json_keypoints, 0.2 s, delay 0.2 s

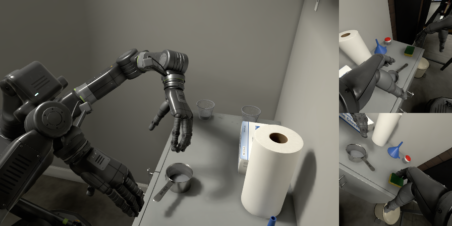R 515 -130 946, 0 0 -100, 100 0 0, 96, tips 15 -12 123, 21 106 124, 4 106 125, -13 107 122, -28 104 102. L 568 88 963, -32 -40 -86, -77 64 -1, 96, tips 15 12 123, 21 -106 124, 4 -106 125, -13 -107 122, -27 -103 103. Camera 735 -488 1427, -21 81 -54, 97 25 0
{"right": {"points": [515.3, -129.5, 1066.2, 457.1, -129.4, 946.3, 573.1, -129.6, 946.1], "thumb": [14.9, -12.0, 123.1], "index": [21.1, 105.6, 124.2], "middle": [3.9, 106.3, 125.3], "ring": [-12.5, 106.7, 121.6], "little": [-28.2, 104.3, 102.2]}, "left": {"points": [605.9, 136.0, 1066.6, 523.0, 125.0, 962.8, 612.4, 51.1, 964.0], "thumb": [15.4, 11.8, 123.2], "index": [21.0, -105.8, 124.2], "middle": [4.3, -106.2, 125.2], "ring": [-12.7, -106.5, 121.9], "little": [-27.4, -103.0, 102.9]}}

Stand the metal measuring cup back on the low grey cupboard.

{"done": true}
